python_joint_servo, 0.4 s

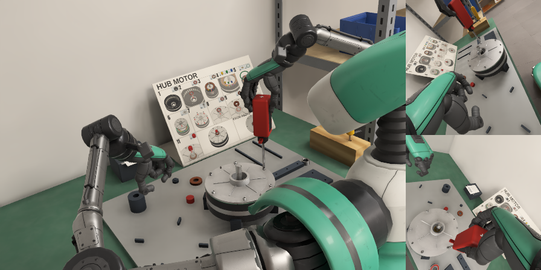R joints 109 46 -70 111 86 -85 40, 472 -77 301, -2 1 -100, 89 45 -1, 36, tips 11 21 124, 22 70 125, 5 72 125, -12 73 122, -28 83 110. L joints 84 67 -60 100 111 -79 -39, 484 237 192, 0 0 -100, -31 95 0, 16, tips 17 -25 106, 17 -69 108, 6 -44 74, -10 -40 66, -21 -39 60. Torso joints 236. Base. Camera -269 554 742, 76 -46 -46, -56 -83 -9
right.servo_j([1.906, 0.799, -1.214, 1.938, 1.493, -1.490, 0.706])
right.gripper.move(0.036)
right.move_thumb(0.011, 0.021, 0.124)
right.move_index(0.022, 0.070, 0.125)
right.move_middle(0.005, 0.072, 0.125)
right.move_ring(-0.012, 0.073, 0.122)
right.move_little(-0.028, 0.083, 0.110)
left.servo_j([1.463, 1.165, -1.042, 1.748, 1.943, -1.387, -0.678])
left.gripper.move(0.016)
left.move_thumb(0.017, -0.025, 0.106)
left.move_index(0.017, -0.069, 0.108)
left.move_middle(0.006, -0.044, 0.074)
left.move_ring(-0.010, -0.040, 0.066)
left.move_little(-0.021, -0.039, 0.060)
torso.move(0.236)
base.move(0.000, 0.000, 0.000)

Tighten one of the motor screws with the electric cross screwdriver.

right.servo_j([1.906, 0.798, -1.211, 1.935, 1.493, -1.492, 0.704])
right.gripper.move(0.020)
right.move_thumb(0.022, 0.064, 0.105)
right.move_index(0.020, 0.050, 0.119)
right.move_middle(0.005, 0.060, 0.122)
right.move_ring(-0.011, 0.065, 0.120)
right.move_little(-0.028, 0.082, 0.110)
left.servo_j([1.464, 1.162, -1.043, 1.745, 1.942, -1.389, -0.678])
